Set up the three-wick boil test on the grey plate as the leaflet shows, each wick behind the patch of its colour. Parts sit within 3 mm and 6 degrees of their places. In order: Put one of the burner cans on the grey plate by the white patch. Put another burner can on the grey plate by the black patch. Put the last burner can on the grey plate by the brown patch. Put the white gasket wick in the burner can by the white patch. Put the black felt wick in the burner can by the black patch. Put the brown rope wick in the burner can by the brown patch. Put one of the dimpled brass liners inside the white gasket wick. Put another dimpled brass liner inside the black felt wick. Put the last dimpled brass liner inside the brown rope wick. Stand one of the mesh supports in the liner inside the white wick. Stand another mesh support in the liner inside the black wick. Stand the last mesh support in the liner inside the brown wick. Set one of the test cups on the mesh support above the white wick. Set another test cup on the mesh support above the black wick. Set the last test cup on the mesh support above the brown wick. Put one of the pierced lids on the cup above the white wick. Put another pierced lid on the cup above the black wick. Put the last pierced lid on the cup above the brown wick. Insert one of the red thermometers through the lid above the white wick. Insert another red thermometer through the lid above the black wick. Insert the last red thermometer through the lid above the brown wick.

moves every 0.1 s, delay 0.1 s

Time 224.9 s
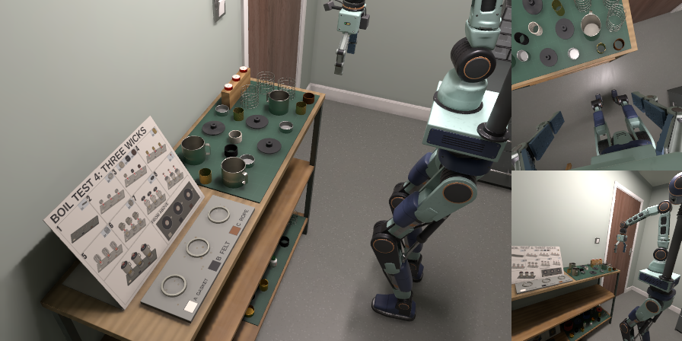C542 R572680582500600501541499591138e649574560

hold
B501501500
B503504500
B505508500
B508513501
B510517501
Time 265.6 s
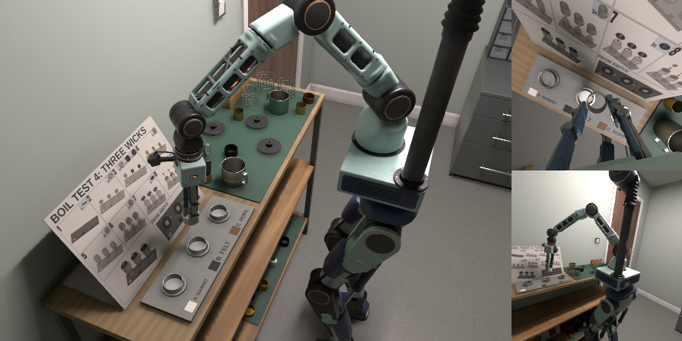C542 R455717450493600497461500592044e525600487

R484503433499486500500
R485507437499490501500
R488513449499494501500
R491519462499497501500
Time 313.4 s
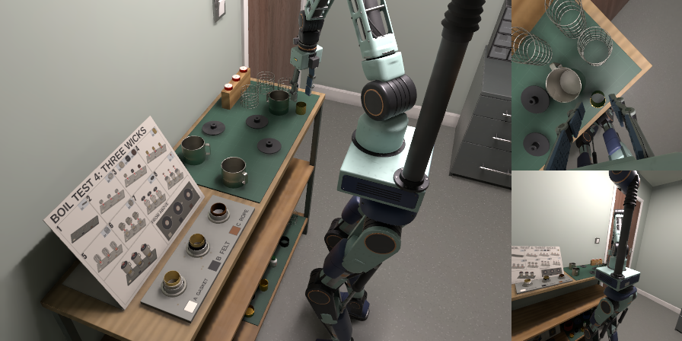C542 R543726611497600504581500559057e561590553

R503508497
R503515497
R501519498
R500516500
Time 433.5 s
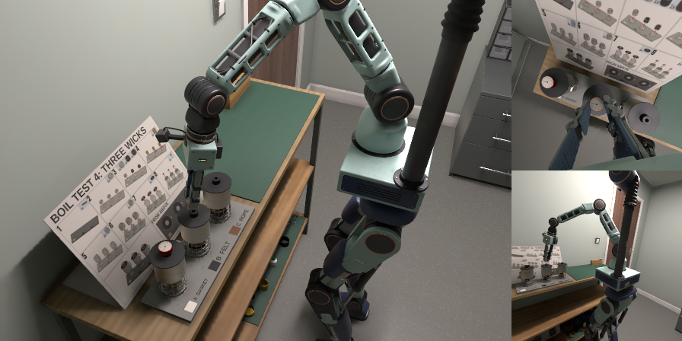C542 R461699448481598495477500597030e535590498

R500508500
R500503500500501500513
hold
hold
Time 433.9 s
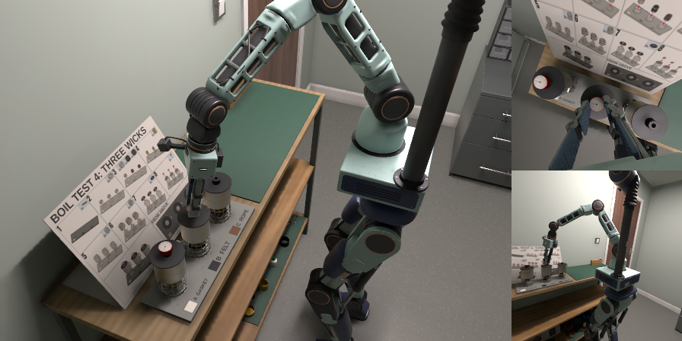C542 R461703447481598495478500598038e534591497

hold
R500499500
R500491500
R501483502
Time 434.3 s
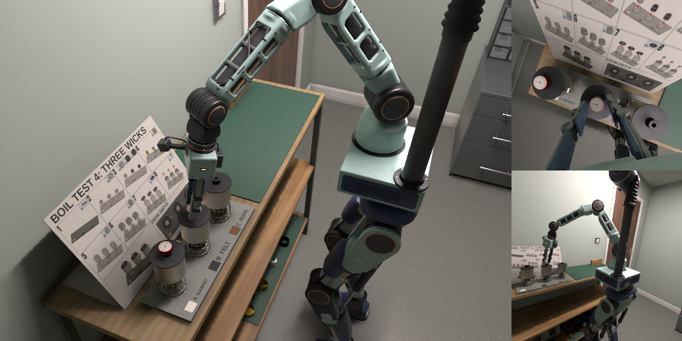C542 R461702447481598495478500598043e535590497

R502477514
R504476528500500500503
R506484547500502500500
R508494560500503500507
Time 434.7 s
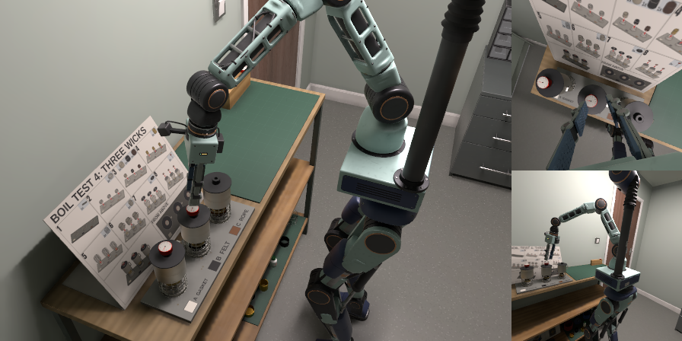C542 R462693456480598495478500598046e543585503

R509501568500505500500
R510503569500506500500
R510504569500507500500
R509504568501508500500
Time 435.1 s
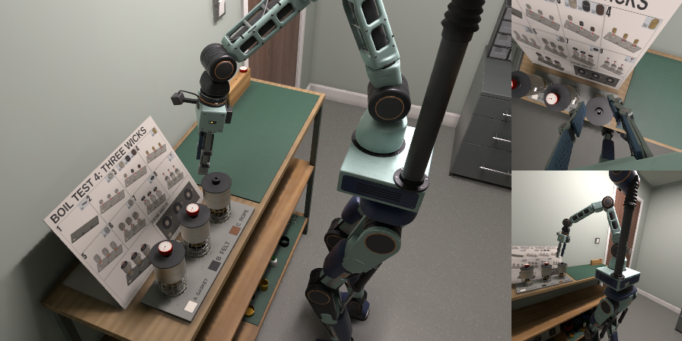C542 R466693485479598497486501599050e553580512

R509505568501509500500
R509505568501509500500
R510504568500509500500
R509504569500509500500
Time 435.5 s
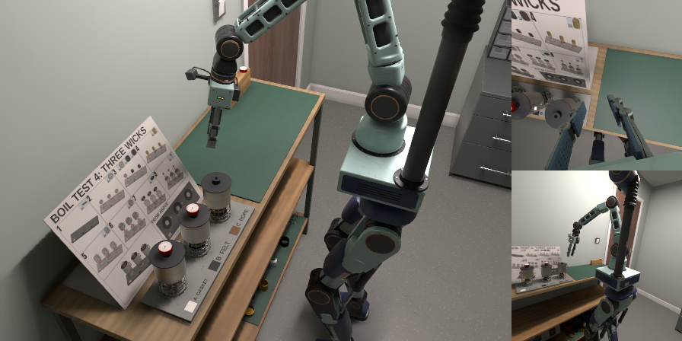C542 R470695515479598499499500600050e559579518

R509504569501509500500
R509504568501509500500
R510504569501509500500
R510505569501509500500
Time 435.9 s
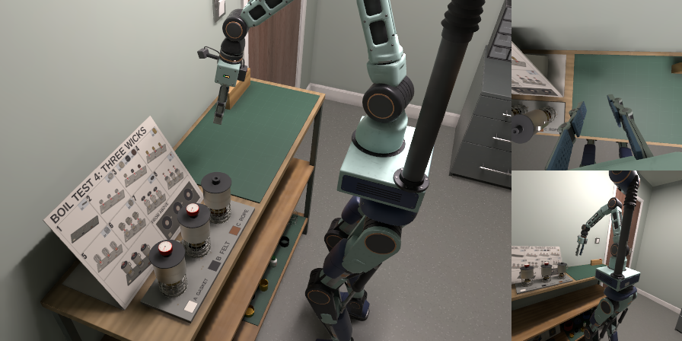C542 R474697545479598502512501599050e559580526

R509505568501509500500
R509504568501509500500
R509504569501509501500e497511530
R509504568501509501500
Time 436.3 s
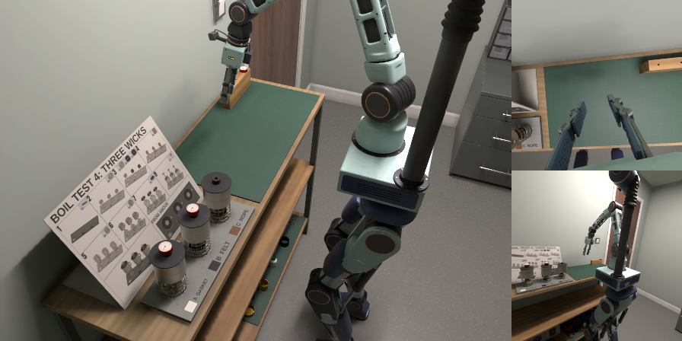C542 R478699575480598505526500597050e557584537

R510504568500509500500
R509504568500509500500
R510505570501509501500
R510505568501509501500
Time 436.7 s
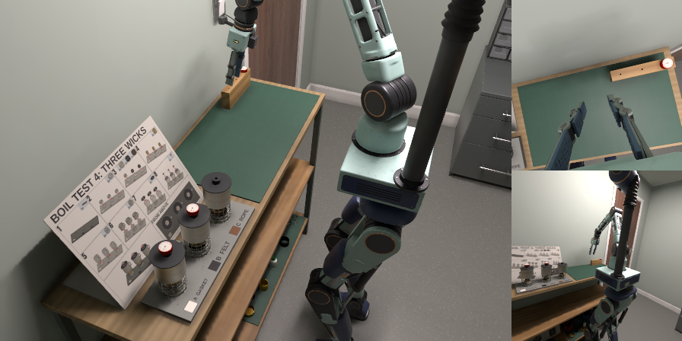C542 R483701609480598508540501592050e555592551

R510504569501508501500
R509505569501507501500
R509507567502505500500
R509510564502504500500
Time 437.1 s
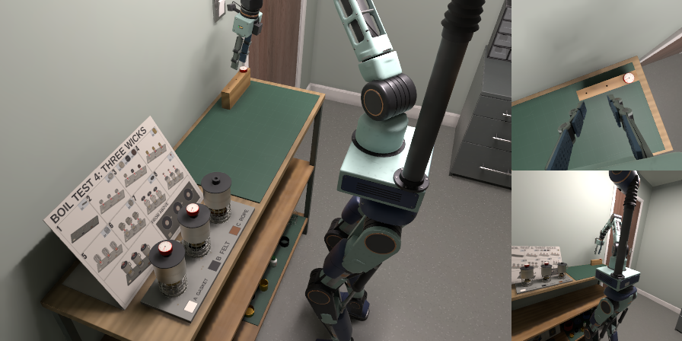C542 R487702635481598510548501588050e552605567

R506518550
R505524536501502501500
R502523518501501501500
R500517506
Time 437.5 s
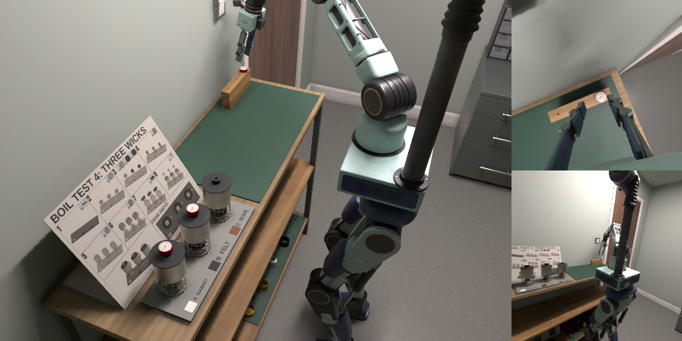C542 R490712655481598510551501586050e550620577

R499509500
hold
hold
hold
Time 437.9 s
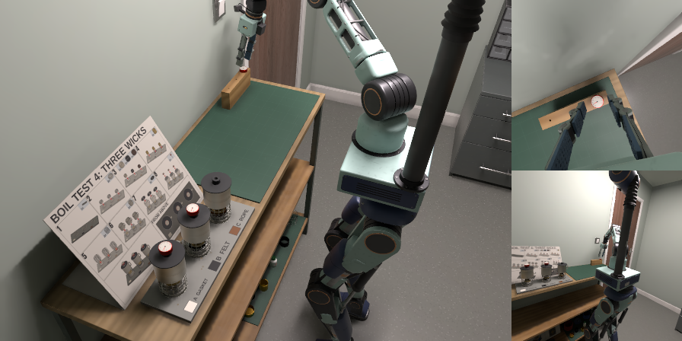C542 R490714655481597511551500586050e550621577

R499509499
R499518499
R500521499
R500517500
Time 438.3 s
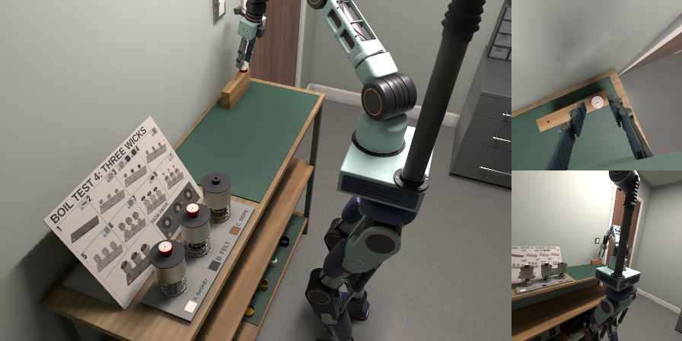C542 R489720655481597511551500586050e549623578

R500509500
R500504500500500500474
hold
hold
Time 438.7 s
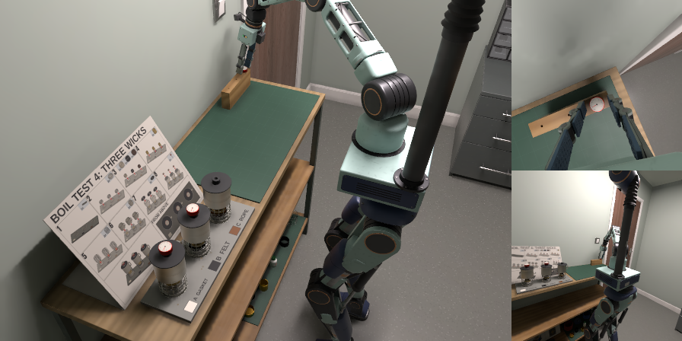C542 R490723655481597511551500586042e549624579

hold
hold
hold
R500499500500500500493
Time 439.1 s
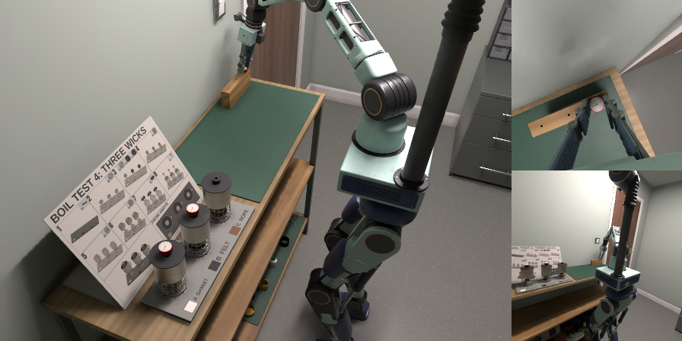C542 R490723655481597511551500586030e549624579

R500492500500500500504
R500482500
R500467500
R500455499
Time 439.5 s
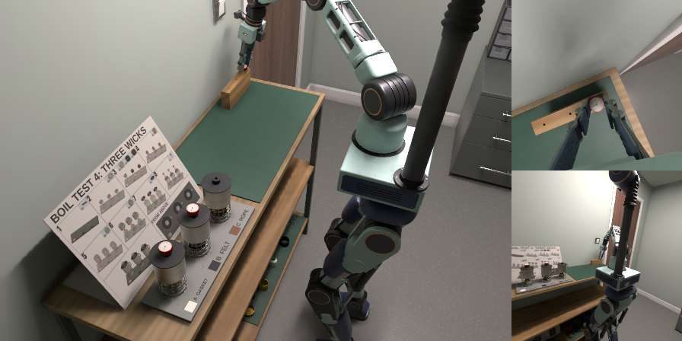C542 R490717655481597511551500586030e550620577

R500453494
R499459486
R496470467
R495476450
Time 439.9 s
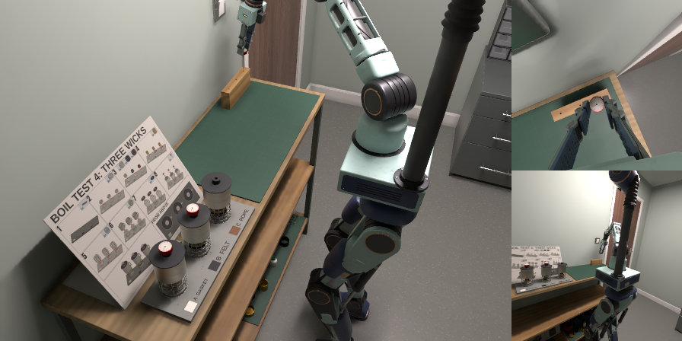C542 R489699650481597512551500586030e552609570

R495483439
R495488436
R494491436
R494491435
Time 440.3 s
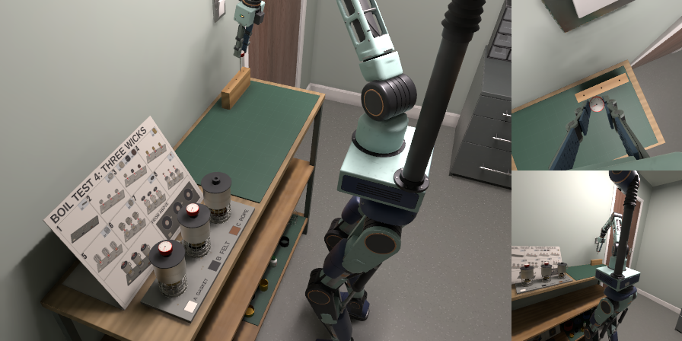C542 R487692624480597512551500586030e556592552

R494491434
R494492435
R494492436499500499500
R494491435
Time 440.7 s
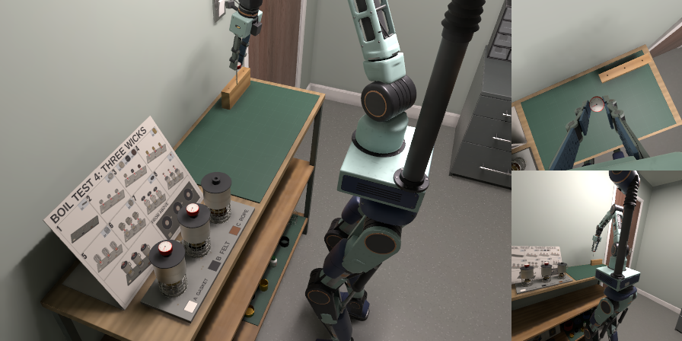C542 R484688595480597512551500586030e560582535

R494491435
R494491434
R495491435
R495491435
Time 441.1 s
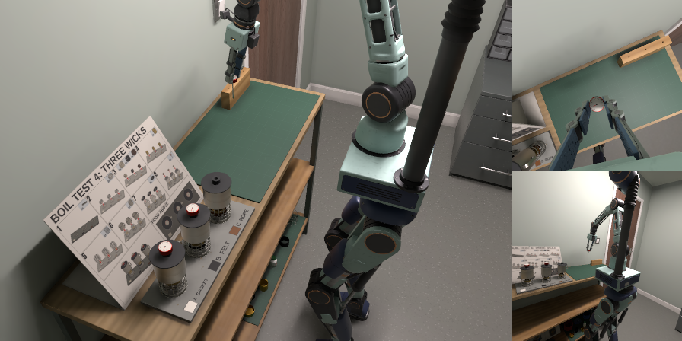C542 R482684567480597512551500586030e566577521

R494492434499499499500
R494492434
R494491434
R494491435
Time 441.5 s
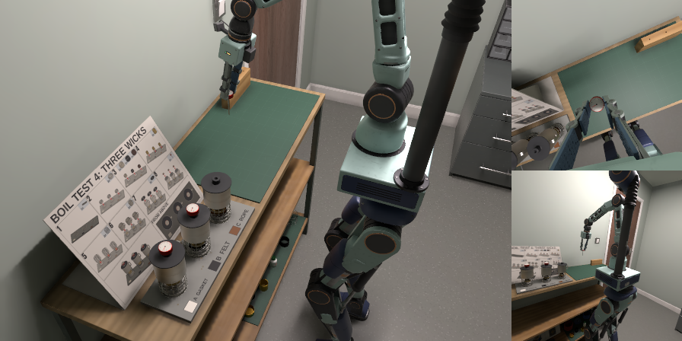C542 R479680535480597512551500586030e571575513

R494491434
R494492435
R494491435
R494492435
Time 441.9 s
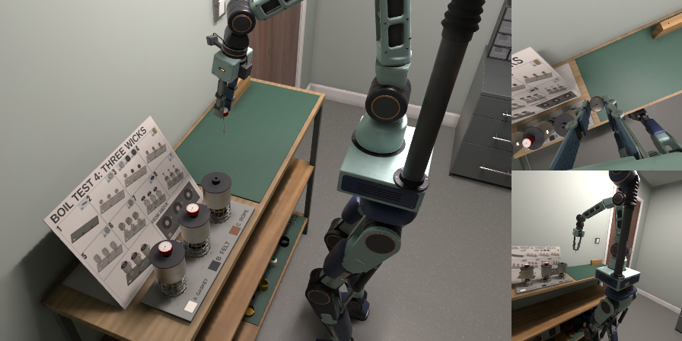C542 R477677510480597512551500586030e571575508

R495495438500500499500
R495500441
R496508453
R497515467e481505499
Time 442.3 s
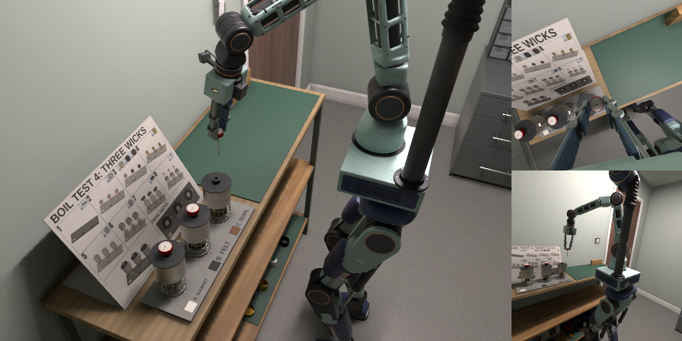C542 R474675483481597512551499586030e563577506

R499518482
R499515496
R500508500
hold
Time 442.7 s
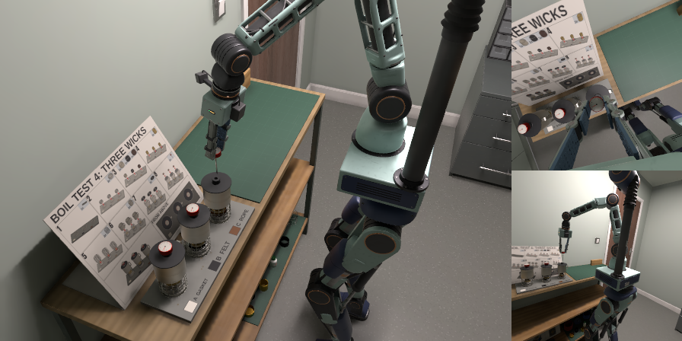C542 R474682477481597512551500586030e558578506

R500500500
hold
R500501500
R499502500
R498504501
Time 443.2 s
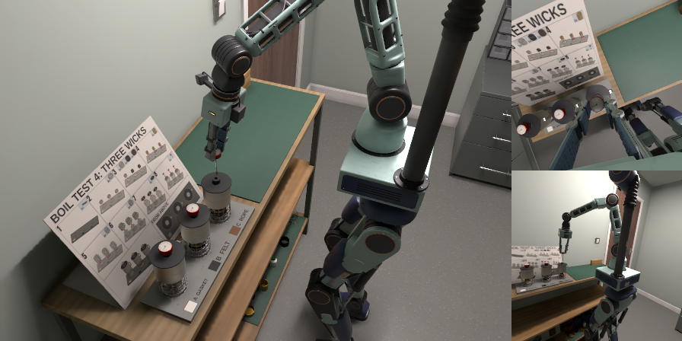C542 R474683477481597512551500586030e558578506

R497505501
R498505500
R499505500
R500505500
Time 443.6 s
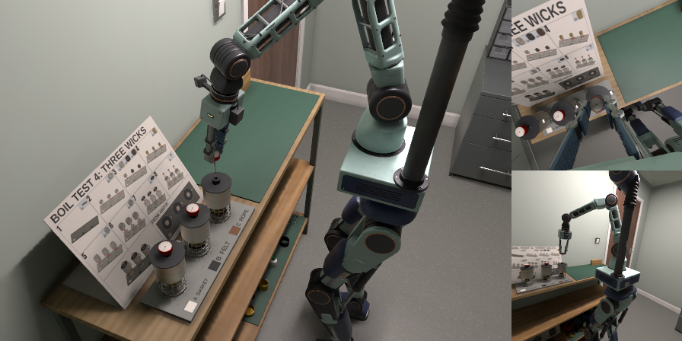C542 R473685477481597512551500586030e556579506

R500506501
R500505501
R499503500
hold
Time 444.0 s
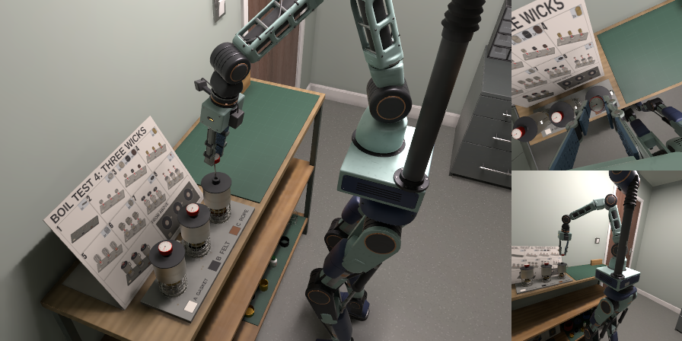C542 R473687477481597512551500586030e555579506

R500500500
hold
hold
R500507500
R500516500
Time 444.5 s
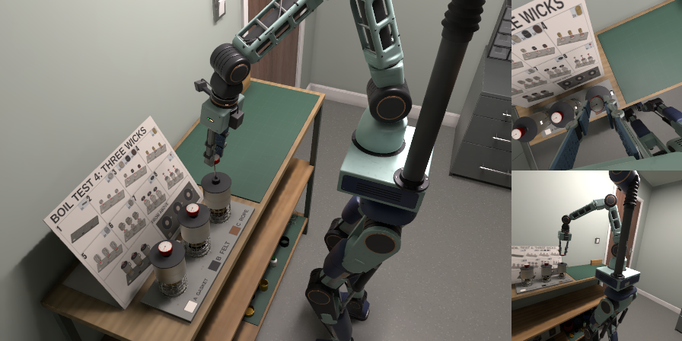C542 R473689477481597512551500586030e555579506

R500525500
R500531500
R500528500
R500519500
